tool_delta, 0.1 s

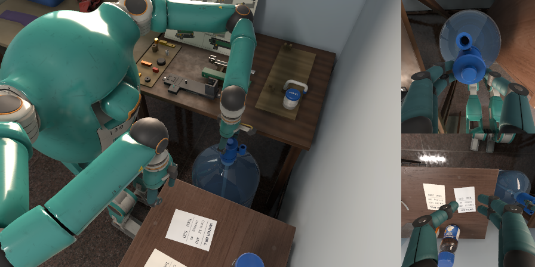R -97 690 316, 0 100 0, 33 0 94, 35, tips 0 -27 145, 12 25 147, -12 25 147. L 90 853 564, 1 100 2, -47 2 -88, 45, tips 0 35 145, 12 -31 147, -12 -25 147. Base. Camera 963, 0 82 58, 100 0 0

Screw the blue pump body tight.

R499499500500500500501t500500500i500500500m500501500 L504507500498501517485t500482496i500527492m500521493 B500500500
